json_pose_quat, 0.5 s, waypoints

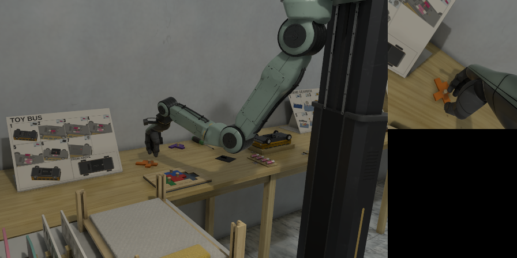R 450 -542 76, -1 1 -100, 23 -97 -1, 26, tips 20 34 149, 30 79 150, 8 79 150, -13 48 79. Base. Camera 654 918 576, -25 -93 -25, -97 25 2
{"arm": {"position": [0.450, -0.542, 0.076], "rotation": [0.006, -0.993, -0.118, 0.004], "gripper": 0.026, "thumb": [0.020, 0.034, 0.149], "index": [0.030, 0.079, 0.150], "middle": [0.008, 0.079, 0.150], "ring": [-0.013, 0.048, 0.079]}, "base": [0.000, 0.000, 0.000]}

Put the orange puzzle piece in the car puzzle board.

{"arm": {"position": [0.466, -0.573, 0.051], "rotation": [0.000, -0.982, -0.187, 0.001], "thumb": [0.020, 0.033, 0.149]}}
